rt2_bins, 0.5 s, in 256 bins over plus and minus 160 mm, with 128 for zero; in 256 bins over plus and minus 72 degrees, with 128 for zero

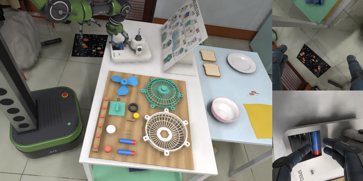R 542 -28 847, 34 -5 -94, 93 -13 34, 24, tips 0 -21 145, 12 20 146, -12 20 146. L 420 308 719, 37 11 -92, -89 -25 -39, 126, tips 0 75 145, 12 -74 147, -12 -74 147. Base. Camera 258 -885 1578, 28 55 -79, 94 -32 11

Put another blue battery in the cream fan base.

0 118 84 161 131 126 113 206 128 128 128 128 128 128 128 128 128 128 128 128 128 128 128 0 128 128 128 128 128 128 128 128 128 128 128 128
